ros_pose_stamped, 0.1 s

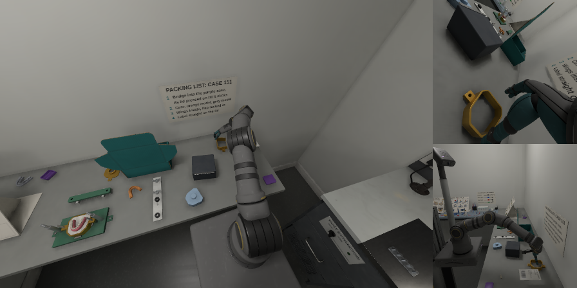R 591 -107 71, 17 -3 -99, 20 98 0, 81, tips 12 -11 103, 18 89 104, 3 90 105. Base. Camera 15 133 705, 63 -21 -74, -32 -95 0
pose: {position: {x: 0.5911, y: -0.1072, z: 0.0712}, orientation: {x: 0.101, y: 0.991, z: -0.006, w: 0.086}}
gripper: {position: 0.0806}
thumb: {thumb_x: 0.0123, thumb_y: -0.0109, thumb_z: 0.1031}
index: {index_x: 0.0177, index_y: 0.0888, index_z: 0.1043}
middle: {middle_x: 0.0031, middle_y: 0.0895, middle_z: 0.1053}
base: {forward: 0.0000, left: 0.0000, turn_left: 0.000}

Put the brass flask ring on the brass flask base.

pose: {position: {x: 0.5915, y: -0.1062, z: 0.0538}, orientation: {x: 0.101, y: 0.991, z: -0.012, w: 0.089}}
thumb: {thumb_x: 0.0123, thumb_y: -0.0111, thumb_z: 0.1037}
index: {index_x: 0.0176, index_y: 0.0885, index_z: 0.1045}
middle: {middle_x: 0.0032, middle_y: 0.0897, middle_z: 0.1052}
